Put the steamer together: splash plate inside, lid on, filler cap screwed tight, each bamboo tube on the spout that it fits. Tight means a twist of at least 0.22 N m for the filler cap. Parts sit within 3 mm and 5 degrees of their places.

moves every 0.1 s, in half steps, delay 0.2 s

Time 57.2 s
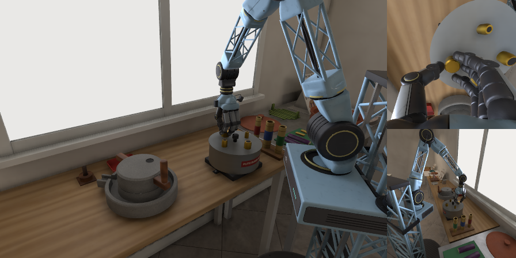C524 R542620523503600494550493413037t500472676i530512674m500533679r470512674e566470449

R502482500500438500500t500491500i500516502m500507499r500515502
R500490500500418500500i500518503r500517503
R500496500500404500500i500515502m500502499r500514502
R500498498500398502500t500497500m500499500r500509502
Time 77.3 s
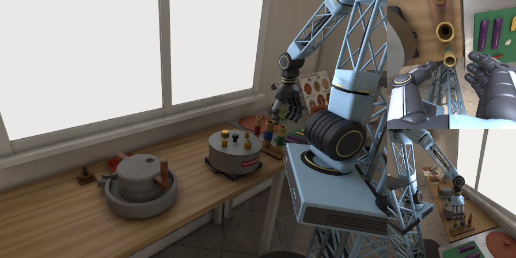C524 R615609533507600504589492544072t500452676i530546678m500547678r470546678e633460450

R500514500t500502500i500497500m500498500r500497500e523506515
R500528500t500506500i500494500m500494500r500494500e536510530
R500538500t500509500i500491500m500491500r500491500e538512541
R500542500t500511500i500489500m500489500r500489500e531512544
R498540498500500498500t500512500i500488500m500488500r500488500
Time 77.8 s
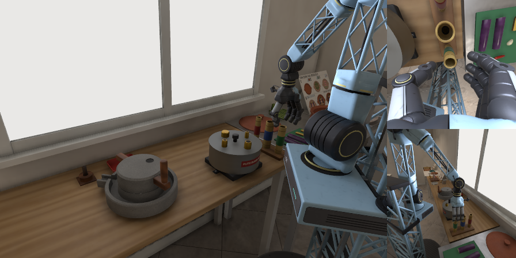C524 R615613533507600503589492544066t500455676i530543678m500544678r470543678e637461453

R500532500t500512500i500488500m500488500r500488500
R498518500t500512500i500488500m500488500r500488500e500504518
R500508498t500512500i500489500m500489500r500489500e493500505
Rt500505500i500494500m500494500r500494500e494498499
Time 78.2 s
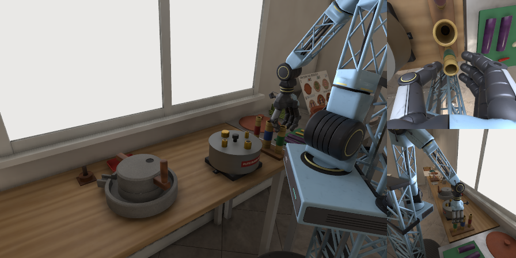C524 R615620533508600503589492544039t500468676i530529678m500530678r470529678e643464462

R500500500t500501499i500499499m500498499r500499499
Rt500504498i500499499m500495498r500499499
Rt500508497i500498499m500494498r500498499
Rt500511497i500496499m500492498r500496499
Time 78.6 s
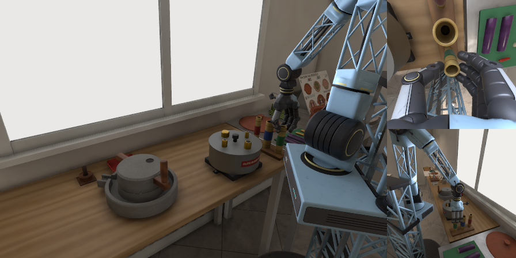C524 R615621532508600503589491544032t500472676i530521678m500527679r470521678e642464462

hold
Rm500491497
R500492500i500498500m500489497r500498500
R500478500m500488497e465488472
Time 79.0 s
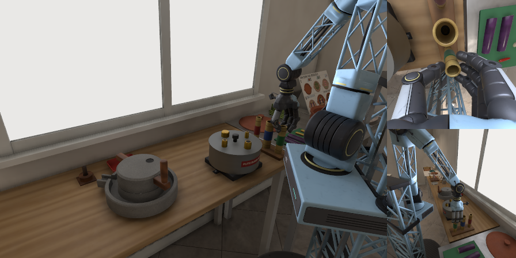C524 R615621532508600503589491544030t500475675i530518677m500528679r470518677e642464463

R498464500e442482455
R491454496e432480444
R485456493
R480462489
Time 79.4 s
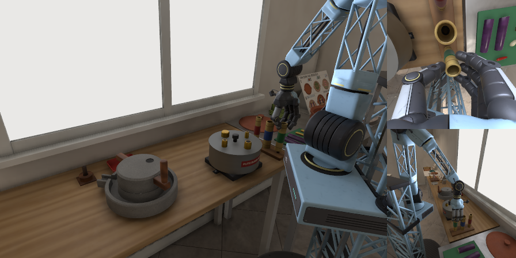C524 R615616532508600504589491544030t500475675i530517677m500528679r470517677e636462457

R476468489
R474470488e384498448
R472468488
R466460486
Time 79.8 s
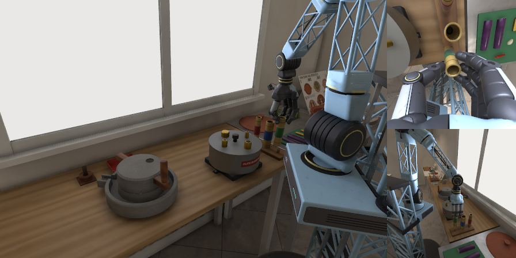C524 R611608530508600504589491544030t500475675i530517677m500528679r470517677e617459446

R459454481
R452452477500500500500
R446446476
R433436471e434524416
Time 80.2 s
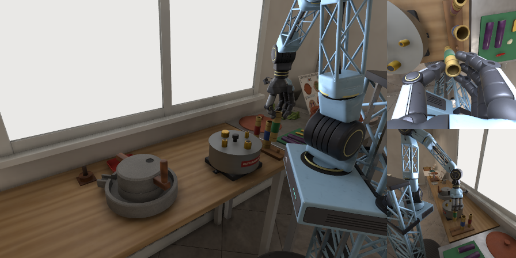C524 R603599527508600504589491544030t500475675i530517677m500528679r470517677e594461433

R418428464498502500500e440530407
R411428458e447532406
R407430457498502498500e458534413
R403438456e468532423
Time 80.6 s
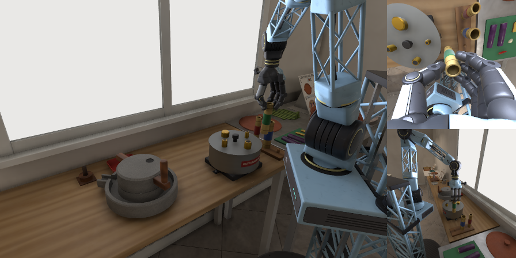C524 R588585520509599505589490544030t500475675i530517677m500528679r470517677e579466415

R398446451e476530433
R394458450498500500500e480528442
R390474449m500487497e482526453
R390498449498502500500e497514469
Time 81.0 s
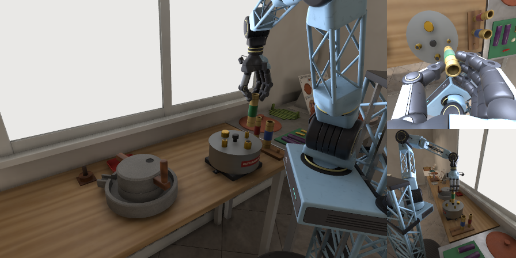C524 R567573511510599505589489543030t500475675i530517677m500528679r470517677e570474397

R400520453e500508484
R422540464e491506494
R444548475e484508499
R470540487e489504504
